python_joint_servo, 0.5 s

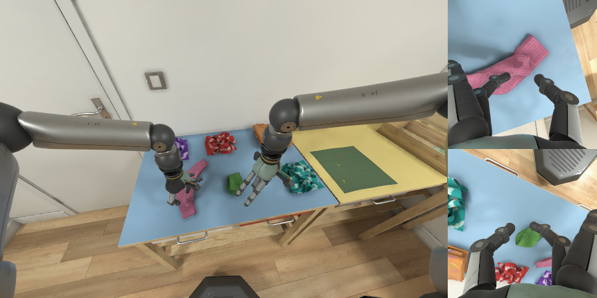R joints 117 34 -117 121 -70 14 48, 451 -155 925, 0 0 -100, -59 81 0, 24, tips 0 -22 145, 23 102 129, 0 20 147, -23 102 129. L joints 104 35 -115 116 -70 3 140, 455 159 848, 0 0 -100, -87 49 0, 41, tips 0 30 145, 23 -101 131, 0 -29 147, -23 -103 129. Torso joints 682. Base. Camera 138 -2 1413, 73 -2 -69, -3 -100 0
right.servo_j([2.045, 0.594, -2.035, 2.106, -1.218, 0.237, 0.834])
right.gripper.move(0.024)
right.move_thumb(0.000, -0.022, 0.145)
right.move_index(0.023, 0.102, 0.129)
right.move_middle(0.000, 0.020, 0.147)
right.move_ring(-0.023, 0.102, 0.129)
left.servo_j([1.810, 0.610, -2.006, 2.033, -1.220, 0.046, 2.448])
left.gripper.move(0.041)
left.move_thumb(0.000, 0.030, 0.145)
left.move_index(0.023, -0.101, 0.131)
left.move_middle(0.000, -0.029, 0.147)
left.move_ring(-0.023, -0.103, 0.129)
torso.move(0.682)
base.move(0.000, 0.000, 0.000)

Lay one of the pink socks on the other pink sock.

right.servo_j([2.043, 0.594, -2.036, 2.106, -1.217, 0.235, 0.834])
right.move_index(0.023, 0.103, 0.129)
right.move_middle(0.000, 0.021, 0.146)
right.move_ring(-0.023, 0.103, 0.129)
left.servo_j([1.732, 0.589, -2.049, 1.995, -1.152, -0.038, 2.497])
left.move_index(0.023, -0.104, 0.128)
left.move_middle(0.000, -0.028, 0.147)
left.move_ring(-0.023, -0.102, 0.130)
torso.move(0.683)
